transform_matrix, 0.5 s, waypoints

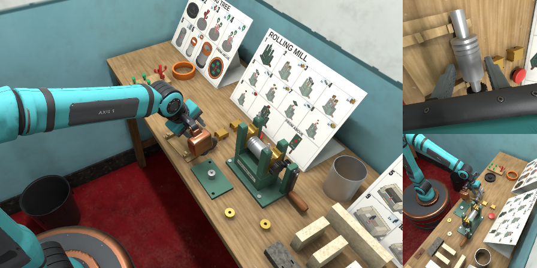R 664 12 50, 48 -1 -88, 88 -2 48, 50. Camera 226 -553 800, 43 53 -73, 77 -64 0
matrix: 0.026 0.875 0.483 0.664 1.000 -0.023 -0.013 0.012 0.000 0.483 -0.876 0.050; gripper: 0.050

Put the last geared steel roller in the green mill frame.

matrix: 0.026 0.874 0.485 0.674 1.000 -0.023 -0.013 0.012 0.000 0.485 -0.875 0.033
